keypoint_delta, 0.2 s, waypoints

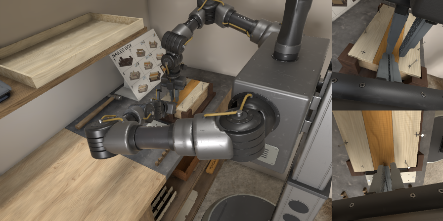R -15 664 930, -1 100 0, 91 1 -41, 14. L -31 688 921, 36 47 80, 91 0 -41, 1. Base. Camera 1589, -5 62 78, 100 9 0

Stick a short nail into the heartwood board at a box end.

R498494500508501498499500502 L500501500496501502504501498 B500500500
